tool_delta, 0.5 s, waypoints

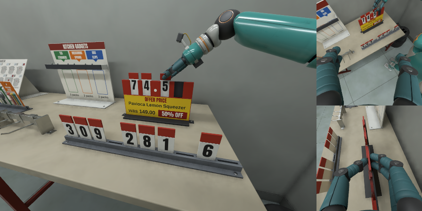R 32 56 432, -73 65 23, 30 0 95, 5, tips 0 -11 145, 12 10 147, -12 11 146. L -332 -228 67, 37 76 53, 72 13 -69, 126, tips 0 75 145, 12 -74 147, -12 -74 147. Base. Head -5 23. Camera 1054, 0 39 92, 100 0 0

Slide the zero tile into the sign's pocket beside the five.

R509500493500500500518t500491500i500510500m500508500 L500500500 B500500500
